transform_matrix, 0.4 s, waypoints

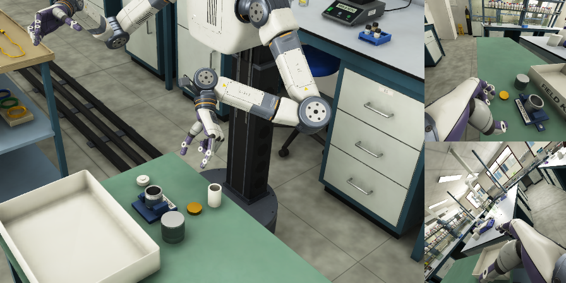R 613 -57 1171, 10 98 -15, 99 -9 8, 96, tips 15 -12 123, 21 106 124, 4 106 125, -13 107 122, -28 104 102. L 447 360 903, 63 6 -77, 9 -100 0, 43, tips 15 -7 125, 15 -86 125, 6 -44 74, -10 -40 66, -21 -39 60. Camera 1098 1234 1710, -52 -64 -57, -78 62 2
right matrix: -0.061 0.993 0.098 0.613 0.158 -0.087 0.984 -0.057 0.986 0.075 -0.151 1.171; gripper: 0.096; thumb: 0.015 -0.012 0.123; index: 0.021 0.106 0.124; middle: 0.004 0.106 0.125; ring: -0.013 0.107 0.122; little: -0.028 0.104 0.102
left matrix: 0.770 0.091 0.631 0.447 0.069 -0.996 0.058 0.360 0.634 -0.001 -0.773 0.903; gripper: 0.043; thumb: 0.015 -0.007 0.125; index: 0.015 -0.086 0.125; middle: 0.006 -0.044 0.074; ring: -0.010 -0.040 0.066; little: -0.021 -0.039 0.060

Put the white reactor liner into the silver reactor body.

right matrix: -0.060 0.993 0.098 0.613 0.158 -0.087 0.984 -0.057 0.986 0.075 -0.152 1.171
left matrix: 0.771 0.090 0.631 0.445 0.070 -0.996 0.058 0.428 0.633 -0.001 -0.774 0.869; gripper: 0.033; thumb: 0.015 -0.013 0.125; index: 0.015 -0.077 0.125
